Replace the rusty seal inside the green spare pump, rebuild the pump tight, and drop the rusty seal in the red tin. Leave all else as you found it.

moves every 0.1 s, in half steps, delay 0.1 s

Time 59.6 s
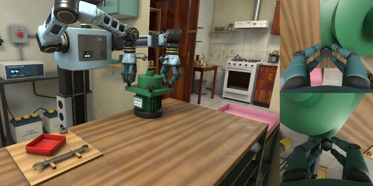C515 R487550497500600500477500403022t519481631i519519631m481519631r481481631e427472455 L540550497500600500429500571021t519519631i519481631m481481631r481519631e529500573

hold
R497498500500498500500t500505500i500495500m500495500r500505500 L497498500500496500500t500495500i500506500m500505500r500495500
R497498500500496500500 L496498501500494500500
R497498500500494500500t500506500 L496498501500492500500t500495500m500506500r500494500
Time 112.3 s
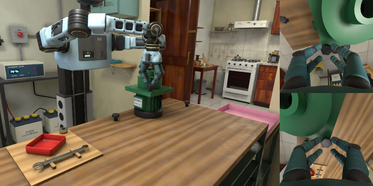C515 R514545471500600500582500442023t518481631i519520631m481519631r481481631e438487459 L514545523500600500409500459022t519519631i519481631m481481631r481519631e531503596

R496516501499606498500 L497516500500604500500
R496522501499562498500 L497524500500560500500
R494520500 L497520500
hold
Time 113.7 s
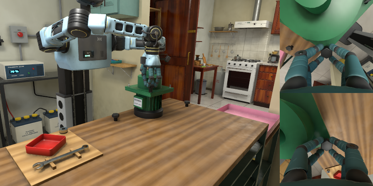C515 R514549471500600500539500408012t518487631i519514631m481514631r481486631e438486459 L513549523500600500401500513010t519513631i519486631m481486631r481515631e531506597

R497498500500432500500t500506500i500497500m500494500r500506500 L497500500500432500500t500494500i500505500m500500499r500494500
R497498500500394500500t500507500i500500499m500493500r500501500e502510499 L497498500500394500500t500499499i500505500m500500499r500494499e500494500
R497500500500366500500t500502499i500497499m500496499r500503499 L497498500500366500500i500506500r500493499
R499500498500348500500t500509495i500485494m500485493r500514493 L500500500500350500500t500498499i500504499m500502499r500495499
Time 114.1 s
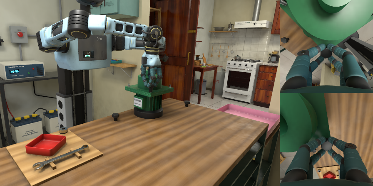C515 R514549471500600500564500423006t519491632i519513632m481510633r481490632e438487459 L513549523500600500401500484002t519508632i519490632m481486632r481511632e531506597

R499500498500340500500t500516490i500474487m500475485r500525486e503516497 L500500500500342500500t500489496i500512494m500514495r500488494
R497500500500336500500t499521488i500468481m500469479r500531480 L499500498500338500500t500481492i500523487m500525488r500477487
R496498501500336500500t499518489e500510497 L497498500500336500500t500477487i500530479m500532481r500469479
R496498501500336500500 L497498500500336500500t499480488m500530482r500470480
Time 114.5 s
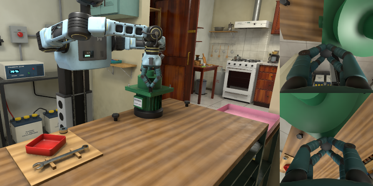C515 R514549470500600500600500495000t520496629i519509631m481506631r481492631e438489458 L513549523500600500444500417000t519506631i519493631m481489631r481509631e531505597

R496498501500336500500 L497498500500338500500i500530479r500472482e502492499
R496498501500336500500 L497498500500338500500i500529481r500473483
R496498501500336500500e506512500 L497498500500338500500
R496496501500336500500 L497498500500336500500
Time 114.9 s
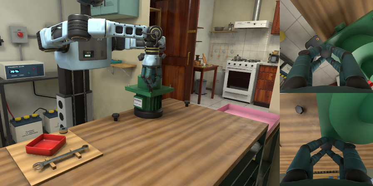C515 R514549471500600500567500574000t520496629i519509630m481506630r481492631e438491457 L514549523500600500528500404000t520505630i519493631m481491630r481506630e531504597

R496496501500336500500e505508503 L496498498500336500500e503494497
R496496501500336500500 L496498498500336500500
R496496501500334500500 L496496498500338500500
R496496501500334500500e505508503 L496498498500338500500
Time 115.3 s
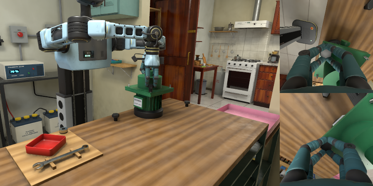C515 R514549471500600500486500599000t520496629i519509630m481506630r481492631e438493456 L514549524500600500592500460000t520505630i519493631m481491630r481506630e530504597

R496496501500338500500 L496498498500340500500
R496496501499352498500 L497498497500354500500
R497496500499374498500 L497496497500376500500t498481490i500530480
R497494500500414500500 L497494497500416500500
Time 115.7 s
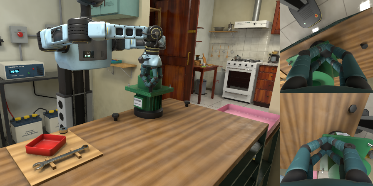C515 R514549471500600500416500553000t520496629i519509630m481505630r481492631e438494456 L514549524500600500590500543000t520505630i519493631m481491630r481506630e530503597

R496492498 L497490497
L499492498499480498500
Rt499513493i500475485m500476485r500526484
Rt499510495i500480489m500481489r500521488
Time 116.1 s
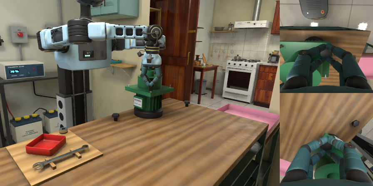C515 R514548471500600500402500519000t520496629i519509630m481505630r481492631e438495456 L514548524500600500569500572000t520505630i519493631m481491630r481506630e531503597

R497498500
R497498500
hold
hold
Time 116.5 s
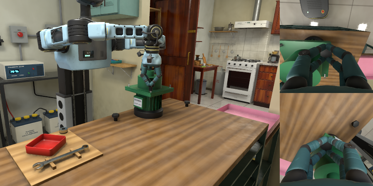C515 R514548471500600500402500519000t520496629i519509630m481506630r481492631e438495456 L513548524500600500568500573000t520505630i519493631m481491630r481506630e531503597

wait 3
R496498498 Li501530479m501527483r501474484
hold
hold
R496478498e498484504 L497470497
R489460496 L501448502
R458462488 L523450515
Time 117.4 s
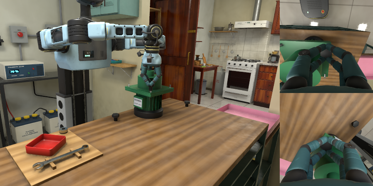C515 R514547471500600500402500519000t520496629i519509630m481506630r481492631e438494456 L514547524500600500568500573000t520505630i519493631m481491630r481507630e531503597

R424482478 L548480532
R393522470 L567540545t498487493i501524485m501520489r501481490e491514563
R378556465t498512493i500477486m500478486r500524486 L575594552i501523486m501519490r501482491e489530570
R368582462500500500500t498514492i500474484m500475484r500527484 L577634553t498485492i501526483m501522487r501479488e483538567
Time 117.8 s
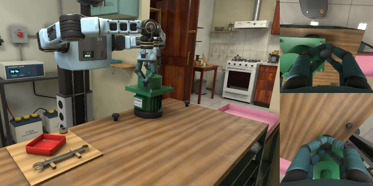C515 R506544468500600500402500519000t520496629i519509630m481506630r481492631e431491449 L520543527500600500568500573000t520505630i519493631m481491630r481507630e530502602

R367594461t498516491i500471482m500473482r500529481 L574652553t498483491i501528481m501525486r501476486
R365596462e383534439 L563662546t498481489i501531478m501527483r501473483
R365596462i500472482e382532451 L545662535i501531478m501527483r501473483
R364598463 L527642522i501531478m501527483r501473483
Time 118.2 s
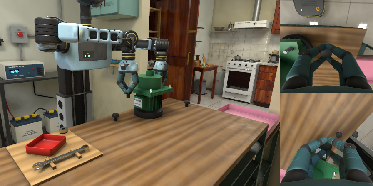C515 R486557462501600500402501519000t520496629i519509630m481506630r481492631e413497437 L532565535500600500568500573000t520505631i519493631m481491630r481507630e527508611

R367598464 L512610514i501530478m501527483r501473483
R375602467 L502568506i501530478m501527483r501474483
R390600470 L498534501i501530478m501527483r501474483
R424590481 Li501530478m501527483r501474483
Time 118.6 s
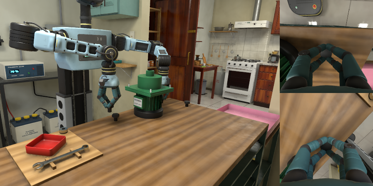C515 R466572456501600500402501519000t520496629i519509630m481506630r481492631e394502431 L535584537500600500568500573000t520505630i519493631m481491630r481507630e527513612

R457574489 Lt498487493i501524485m501520489r501481490
R483548499t499514492i500474485m500476484r500526484 Li501523486m501519490r501482491
Rt499516491i500472482m500473482r500529481 Li501523486m501519490r502482491
Rt499511494i500479488m500480488r500522487 Li501523485m502519489r502481490
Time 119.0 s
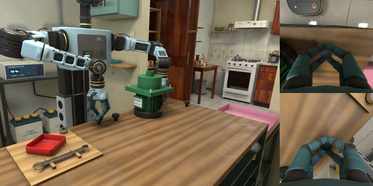C515 R456585453500600500402500519000t520496629i519509630m481506630r481492631e386507431 L535586537501600500568500573000t519505631i519493631m481491630r481507631e527514612

Rt499510495i500480489m500481489r500521489 Li501523486m502519490r502481490
Li501524485m502519490r502481490
R497500500r500521488 Li502524486m502519490r502481490
L498500501t499490495i501518490m501515493r501486493
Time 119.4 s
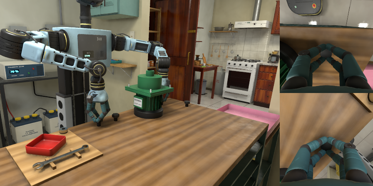C515 R456586453500600500402500519000t520496629i519509630m481506630r481492631e387508431 L535586537501600500568500573000t519505630i519493631m481491630r481507631e527514612

Rt499503498i500488494m500490494r500512493 Lt499497499i500506497m500505498r500495498
Rt499489501i500504499m500507499r500496499 Lt500501500i500499500m500499500r500501500
R498502501t499480502i500516501m500519501r500484501 L498502501t500503500i500497500m500497500r500503500
Rt499479502i500518501m500521501r500482501 Lt500505500i500496500m500495500r500505500
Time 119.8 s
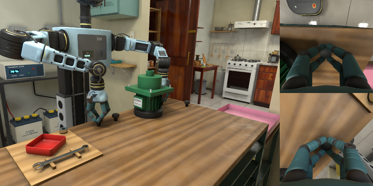C515 R456586453500600500402500519002t520492629i519510630m481508630r481490630e386508431 L535586537501600500568500573000t520506631i519491631m481489631r481508631e527514612

R498504501t499482501i500519501m500521501r500482501 L498504501t499520500i500483500m500482500r500518500
Rt499493500i500509500m500509500r500492500 L498506501t499533499i500469499m500468499r500532499
R498504501t500499500i500502500m500502500 Lt499526500i500469498m500470499
R498504501t500502500m500498500r500501500 L498504501t499512499i500484499m500487499r500515499
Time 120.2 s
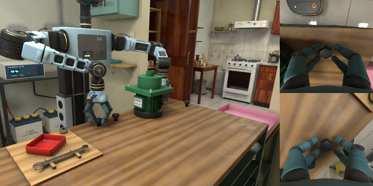C515 R456587453500600500402500519040t519472631i519528631m481528631r481473631e387508431 L535587537501600500568500573041t519530631i519472631m481470631r481528631e527514612

R498504501 L497504500t500501500i500497500m500499500r500503500
R498500501 L497500500i500503501m500505501r500498501
R498478501 L498482501i500503501r500497501
R503448503e499476498 L500456503
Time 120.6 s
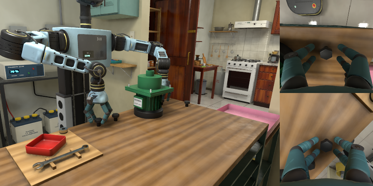C515 R456587453500600500402500519037t519474631i519526631m481526631r481474631e387508431 L535587537501600500568500573056t519536631i519463631m481463631r481537631e527514611

R519412516500506500500e514462501 L506418508i500501500m500501500r500499500e498488504
R541386533500512500500 L514386514e497464518
R568376555500522500500 L528366524
R589376571500526500500 L541358533
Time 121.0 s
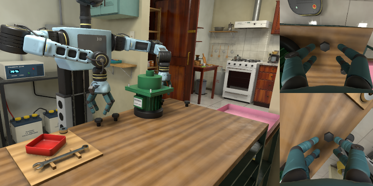C515 R460574456501600500403501522037t519474631i519526631m481526631r481474631e388504431 L536575538501600500568500573055t519535631i519465631m481465631r481535631e526512613

R600380581500530500500 L551356541
R604384585500532500500 L555356543
R605384587500532500500 L555358543
R605386587502532499500e620446561 L551362541
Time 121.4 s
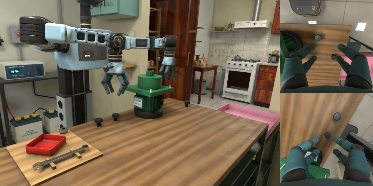C515 R476556467500600499407500538037t519474631i519526631m481526631r481474631e404496434 L544553544501600499568500573054t519535631i519465631m481465631r481535631e525505618

R605386587502532499500e617444573 L543384535
R605386584502532499500e612442586 L530412527
R605384584502532499500 L519446516
R604388585502532499500
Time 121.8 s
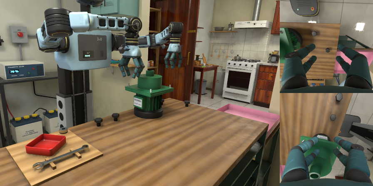C515 R493538481499600500415500553037t519474631i519526631m481526631r481474631e422487444 L551536549500600500568500573054t519535631i519465631m481465631r481535631e524501618

R604410585500532497500
R598440582500532497500 L497494500
R573488561500524497500
R544526536e538512551
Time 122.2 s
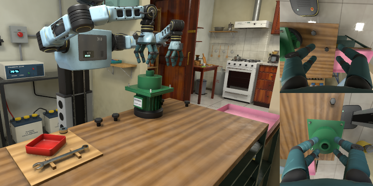C515 R509524494499600500426499567037t519474631i519526631m481526631r481474631e438481462 L552533550501600500568500573054t519535631i519465631m481465631r481535631e525500618

R517536514
hold
hold
hold
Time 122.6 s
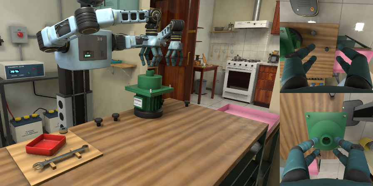C515 R513528497500600500429500570037t519474631i519526631m481526631r481474631e443483468 L552533550501600500568500573054t519535631i519465631m481465631r481535631e525500618

hold
hold
hold
R497522500500502500500
